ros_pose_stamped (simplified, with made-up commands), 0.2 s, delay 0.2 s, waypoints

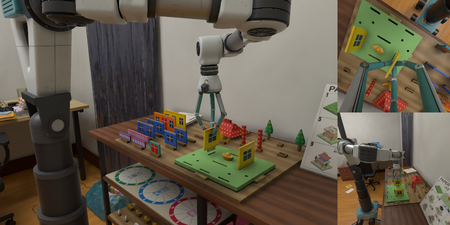R 490 -174 110, 0 -4 -100, 0 100 -4, 2, tips 0 -11 199, 5 4 199, -4 4 199. Base. Camera -210 -776 432, 62 74 -26, 76 -65 -4
pose: {position: {x: 0.4897, y: -0.1738, z: 0.1096}, orientation: {x: -0.002, y: 1.000, z: -0.021, w: 0.001}}
gripper: {position: 0.0024}
thumb: {thumb_x: 0.0000, thumb_y: -0.0108, thumb_z: 0.1993}
index: {index_x: 0.0048, index_y: 0.0038, index_z: 0.1992}
middle: {middle_x: -0.0044, middle_y: 0.0041, middle_z: 0.1988}
base: {forward: 0.0000, left: 0.0000, turn_left: 0.000}

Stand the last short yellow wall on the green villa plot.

pose: {position: {x: 0.4903, y: -0.1736, z: 0.1050}, orientation: {x: 0.001, y: 1.000, z: -0.022, w: 0.002}}
gripper: {position: 0.0000}
thumb: {thumb_x: 0.0000, thumb_y: -0.0022, thumb_z: 0.1966}
index: {index_x: -0.0036, index_y: -0.0024, index_z: 0.1951}
middle: {middle_x: 0.0052, middle_y: -0.0020, middle_z: 0.1948}
base: {forward: 0.0000, left: 0.0003, turn_left: 0.000}
